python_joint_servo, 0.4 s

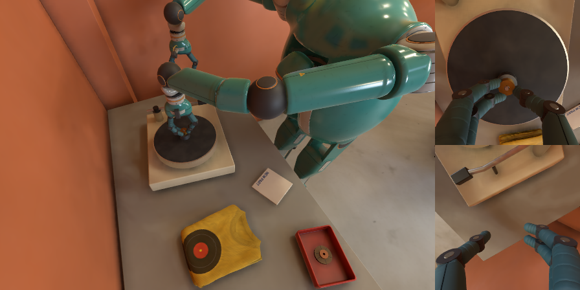R joints 63 87 -56 107 92 -82 66, 421 -389 921, 0 -1 -100, 86 -51 0, 56, tips 0 -37 146, 12 36 147, -12 35 147. L joints 95 9 -75 51 -96 84 -137, 521 -86 871, 1 0 -100, -96 30 -1, 12, tips 0 16 144, 12 -18 146, -12 -9 144. Torso joints 473. Base. Camera 573 471 1447, -19 -60 -78, -93 37 -5
right.servo_j([1.099, 1.527, -0.979, 1.870, 1.600, -1.438, 1.156])
right.gripper.move(0.056)
right.move_thumb(0.000, -0.037, 0.146)
right.move_index(0.012, 0.036, 0.147)
right.move_middle(-0.012, 0.035, 0.147)
left.servo_j([1.662, 0.158, -1.317, 0.885, -1.671, 1.461, -2.384])
left.gripper.move(0.012)
left.move_thumb(0.000, 0.016, 0.144)
left.move_index(0.012, -0.018, 0.146)
left.move_middle(-0.012, -0.009, 0.144)
torso.move(0.473)
base.move(0.000, 0.000, 0.000)

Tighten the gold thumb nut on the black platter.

right.servo_j([1.097, 1.528, -0.979, 1.869, 1.601, -1.437, 1.154])
right.gripper.move(0.055)
right.move_middle(-0.012, 0.036, 0.147)
left.servo_j([1.665, 0.146, -1.314, 0.873, -1.668, 1.459, -2.387])
left.gripper.move(0.017)
left.move_thumb(0.000, 0.019, 0.144)
left.move_index(0.012, -0.021, 0.146)
left.move_middle(-0.012, -0.012, 0.144)
